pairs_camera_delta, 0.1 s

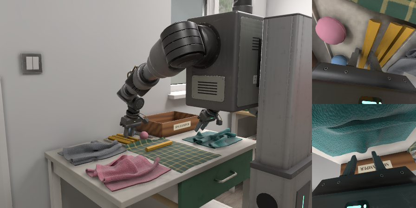R 247 140 1484, -38 74 55, -74 11 -66, 45. L -149 179 1398, -20 92 33, -68 11 -73, 30. Base. Camera 410, 0 -99 -15

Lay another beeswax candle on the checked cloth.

R: position x=+0 y=+0 z=+0 | L: position x=+0 y=+0 z=+0 grip=+1 | base forward=+0 left=+0 turn_left=+0.0
